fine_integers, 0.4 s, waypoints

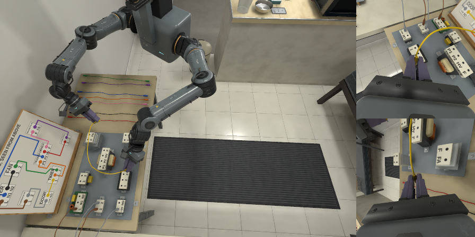R 654 73 172, -1 64 -77, 65 -58 -49, 10. L 735 371 143, 70 3 -71, -1 -100 -5, 10. Base. Camera 709 659 986, -35 -27 -90, -59 80 -1
65423,7294,17163,-23187,-8648,-2988,1034,73545,37093,14279,-28639,502,-11777,981,0,0,0

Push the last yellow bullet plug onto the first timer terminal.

62396,14190,17859,-23297,-7255,-871,16,79180,40757,9987,-26137,-1118,-16558,0,-5,11,2
